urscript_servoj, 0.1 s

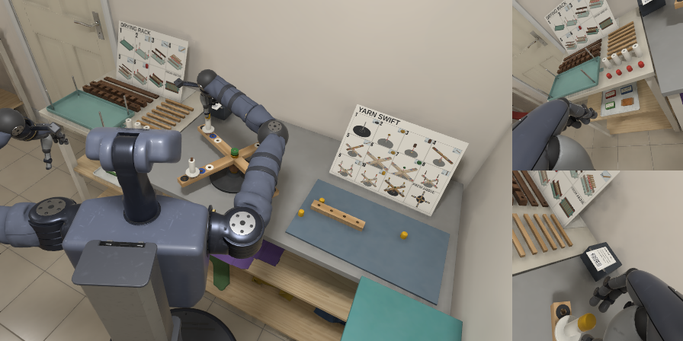R joints 101 17 -88 66 70 -73 49, 707 -65 212, 1 0 -100, 100 4 1, 36, tips 15 21 124, 24 72 125, 6 72 125, -10 40 65, -21 39 59. L joints 80 98 -49 132 90 -82 37, 380 372 242, 0 0 -100, -100 0 0, 96, tips 15 12 123, 21 -106 124, 4 -106 125, -13 -107 122, -28 -104 102. Torso joints 617. Base. Camera -444 -218 1009, 72 -4 -69, 1 -100 7
servoj([1.7598, 0.3009, -1.5439, 1.1450, 1.2219, -1.2717, 0.8565]) # right
rq_move(160) # right
set_thumb([0.015, 0.021, 0.124]) # right
set_index([0.024, 0.072, 0.125]) # right
set_middle([0.006, 0.072, 0.125]) # right
set_ring([-0.010, 0.040, 0.065]) # right
set_little([-0.021, 0.039, 0.059]) # right
servoj([1.4023, 1.7036, -0.8555, 2.3066, 1.5791, -1.4364, 0.6395]) # left
rq_move(0) # left
set_thumb([0.015, 0.012, 0.123]) # left
set_index([0.021, -0.106, 0.124]) # left
set_middle([0.004, -0.106, 0.125]) # left
set_ring([-0.013, -0.107, 0.122]) # left
set_little([-0.028, -0.104, 0.102]) # left
set_torso([0.617])
set_base([0.000, 0.000, 0.0000])

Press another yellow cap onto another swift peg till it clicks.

servoj([1.7938, 0.3764, -1.5239, 1.2435, 1.2338, -1.3274, 0.8815]) # right
rq_move(156) # right
set_index([0.024, 0.073, 0.125]) # right
set_little([-0.021, 0.039, 0.060]) # right
servoj([1.4029, 1.7015, -0.8538, 2.3084, 1.5786, -1.4393, 0.6425]) # left
set_base([0.000, 0.000, -0.0001])
